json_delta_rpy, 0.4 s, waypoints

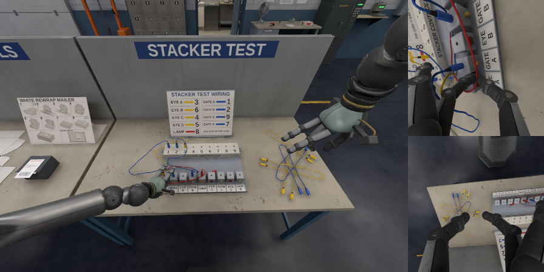R 444 -346 436, 0 0 -100, 0 100 0, 23, tips 0 -21 145, 23 103 129, 0 19 146, -23 103 129. L 526 189 64, 60 -21 -77, -73 25 -64, 0, tips 0 12 146, 23 -85 142, 0 -6 148, -23 -86 141. Base. Head 0 45. Camera 137 0 791, 70 0 -71, 0 -100 0

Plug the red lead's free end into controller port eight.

{"right": {"position": {"x": -1.0, "y": 0.2, "z": 0.4}, "thumb": {"thumb_x": 0.0, "thumb_y": 0.3, "thumb_z": -0.6}, "index": {"index_x": 0.0, "index_y": 0.3, "index_z": -0.3}, "middle": {"middle_x": 0.0, "middle_y": 0.3, "middle_z": -0.1}, "ring": {"ring_x": 0.0, "ring_y": 0.3, "ring_z": -0.3}}, "left": {"position": {"x": -58.0, "y": -9.9, "z": 7.2}, "rotation": {"roll": 0.5, "pitch": 3.5, "yaw": 1.0}, "thumb": {"thumb_x": 0.0, "thumb_y": -20.3, "thumb_z": -9.7}, "index": {"index_x": 0.0, "index_y": 3.5, "index_z": 1.8}, "middle": {"middle_x": 0.0, "middle_y": 28.9, "middle_z": -16.8}, "ring": {"ring_x": 0.0, "ring_y": 4.7, "ring_z": 2.5}}}
